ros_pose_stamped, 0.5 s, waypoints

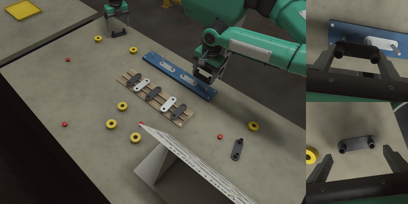R 350 -381 58, 1 -1 -100, -93 36 -1, 97. L 366 180 91, -1 0 -100, 1 -100 0, 78. Base. Camera 987 446 742, -45 -40 -80, -68 73 2
right_pose: {position: {x: 0.3504, y: -0.3814, z: 0.0581}, orientation: {x: -0.565, y: 0.825, z: -0.006, w: 0.001}}
right_gripper: {position: 0.0973}
left_pose: {position: {x: 0.3664, y: 0.1804, z: 0.0911}, orientation: {x: 1.000, y: 0.004, z: -0.003, w: 0.001}}
left_gripper: {position: 0.0779}
base: {forward: 0.0000, left: 0.0000, turn_left: 0.000}

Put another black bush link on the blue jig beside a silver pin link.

right_pose: {position: {x: 0.3499, y: -0.3834, z: 0.0368}, orientation: {x: -0.568, y: 0.823, z: -0.005, w: 0.001}}
left_pose: {position: {x: 0.3671, y: 0.1808, z: 0.0780}, orientation: {x: 1.000, y: 0.004, z: -0.003, w: 0.001}}
left_gripper: {position: 0.0670}
base: {forward: 0.0002, left: 0.0001, turn_left: 0.000}
